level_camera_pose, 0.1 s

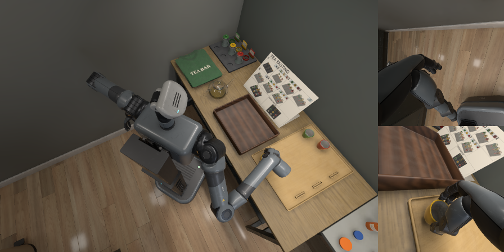R 436 1096 272, -2 100 -2, 33 2 94, 50, tips 17 12 124, 27 80 125, 6 79 125, -13 40 61. L -504 1317 607, 36 85 -38, 92 -40 -2, 96, tips 17 13 122, 29 -106 123, 6 -107 125, -18 -107 121. Base. Camera 2000, -4 91 41, 100 4 0
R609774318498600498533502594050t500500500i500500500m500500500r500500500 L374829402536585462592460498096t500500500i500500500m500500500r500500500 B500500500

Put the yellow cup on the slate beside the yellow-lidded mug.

R609773318498600498533502594036t501516498i499491499m500492498r500501497
